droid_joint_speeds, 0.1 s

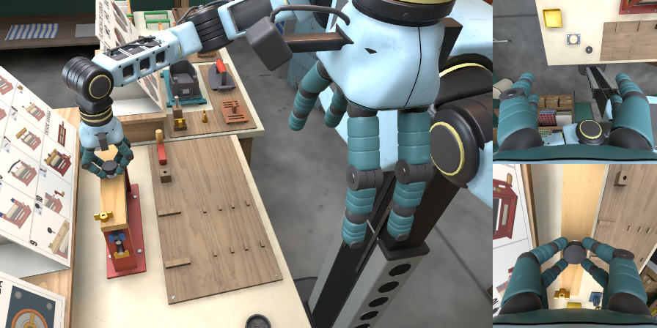R joints 55 27 -61 75 57 -92 -149, 539 -160 1026, 0 -1 -100, -99 -16 0, 19, tips 19 -17 130, 19 18 131, -19 17 130, -19 -18 131. L joints 169 72 -119 124 -44 116 -34, 272 281 1418, 0 0 -100, 0 -100 0, 112, tips 19 66 131, 19 -66 131, -19 -66 131, -19 66 131. Torso joints 898. Base. Camera 418 487 1636, -21 -69 -69, -97 22 7

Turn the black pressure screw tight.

[-0.02, 0.07, -0.02, 0.10, 0.01, 0.08, -0.33, 0.83, 0.000, 0.000, 0.000, 0.000, 0.000, 0.000, 0.000, 0.000, 0.000, 0.000, 0.000, 0.000, 0.00, 0.00, 0.00, 0.00, 0.00, 0.00, 0.00, 0.00, 0.000, 0.000, 0.000, 0.000, 0.000, 0.000, 0.000, 0.000, 0.000, 0.000, 0.000, 0.000, 0.000, 0.000, 0.000, 0.00]
